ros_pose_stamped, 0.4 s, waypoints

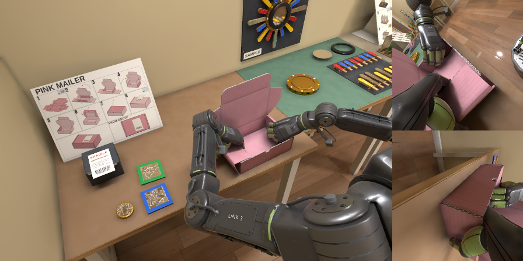R 541 -97 21, 76 -9 -64, -7 97 -21, 4, tips 15 36 124, 19 56 126, 3 54 125, -13 51 121, -27 51 109. L 526 115 28, 13 5 -99, 9 99 6, 53, tips 15 3 124, 21 -74 126, 4 -57 126, -12 -80 121, -28 -82 109. Base. Camera -31 450 786, 67 -25 -70, -42 -91 -8
right_pose: {position: {x: 0.5413, y: -0.0971, z: 0.0206}, orientation: {x: -0.075, y: 0.903, z: -0.084, w: 0.415}}
right_gripper: {position: 0.0038}
right_thumb: {thumb_x: 0.0149, thumb_y: 0.0363, thumb_z: 0.1243}
right_index: {index_x: 0.0194, index_y: 0.0561, index_z: 0.1256}
right_middle: {middle_x: 0.0035, middle_y: 0.0541, middle_z: 0.1247}
right_ring: {ring_x: -0.0126, ring_y: 0.0511, ring_z: 0.1214}
right_little: {little_x: -0.0272, little_y: 0.0513, little_z: 0.1093}
left_pose: {position: {x: 0.5260, y: 0.1147, z: 0.0281}, orientation: {x: 0.046, y: 0.997, z: 0.029, w: 0.064}}
left_gripper: {position: 0.0530}
left_thumb: {thumb_x: 0.0150, thumb_y: 0.0027, thumb_z: 0.1239}
left_index: {index_x: 0.0208, index_y: -0.0739, index_z: 0.1257}
left_middle: {middle_x: 0.0045, middle_y: -0.0566, middle_z: 0.1258}
left_ring: {ring_x: -0.0122, ring_y: -0.0796, ring_z: 0.1215}
left_little: {little_x: -0.0276, little_y: -0.0816, little_z: 0.1095}
base: {forward: 0.0000, left: 0.0000, turn_left: 0.000}

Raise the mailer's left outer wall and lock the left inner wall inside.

right_pose: {position: {x: 0.5396, y: -0.1009, z: 0.0083}, orientation: {x: -0.080, y: 0.895, z: -0.087, w: 0.429}}
right_gripper: {position: 0.0000}
right_thumb: {thumb_x: 0.0183, thumb_y: 0.0626, thumb_z: 0.1136}
right_index: {index_x: 0.0196, index_y: 0.0413, index_z: 0.1196}
right_middle: {middle_x: 0.0045, middle_y: 0.0477, middle_z: 0.1216}
right_ring: {ring_x: -0.0121, ring_y: 0.0483, ring_z: 0.1201}
right_little: {little_x: -0.0272, little_y: 0.0517, little_z: 0.1093}
left_pose: {position: {x: 0.5261, y: 0.1218, z: 0.0269}, orientation: {x: 0.052, y: 0.995, z: -0.062, w: 0.060}}
left_gripper: {position: 0.0215}
left_thumb: {thumb_x: 0.0162, thumb_y: -0.0287, thumb_z: 0.1229}
left_index: {index_x: 0.0208, index_y: -0.0587, index_z: 0.1222}
left_middle: {middle_x: 0.0044, middle_y: -0.0486, middle_z: 0.1222}
left_ring: {ring_x: -0.0122, ring_y: -0.0766, ring_z: 0.1215}
left_little: {little_x: -0.0276, little_y: -0.0821, little_z: 0.1095}
base: {forward: 0.0001, left: -0.0001, turn_left: 0.001}
